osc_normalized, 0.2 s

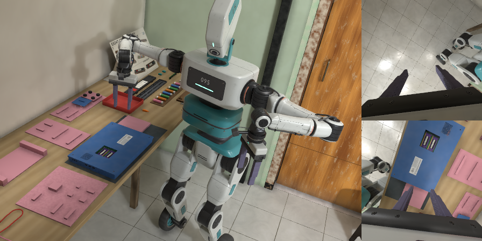R 304 -355 174, 0 0 -100, 49 -87 0, 57. L 304 355 175, 0 -1 -100, -57 -82 1, 94. Base. Camera 1450 816 1094, -70 -50 -51, -63 77 12

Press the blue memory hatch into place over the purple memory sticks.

[-0.018, -0.110, 0.000, 0.000, 0.000, 0.097, 0.66, 0.000, 0.000, 0.000, 0.000, 0.000, 0.000, -0.47, 0.000, 0.000, 0.000]
